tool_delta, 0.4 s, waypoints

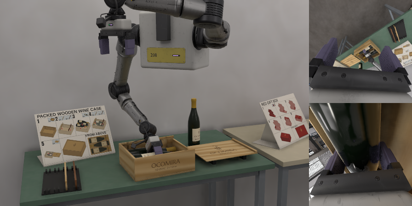R -3 666 1770, 26 69 -67, -26 72 64, 74. L -128 85 1247, 0 100 0, -85 0 52, 94. Base. Camera 748, -1 21 98, 100 2 0

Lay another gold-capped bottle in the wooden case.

R500516515500501500490 L500500499 B500500500
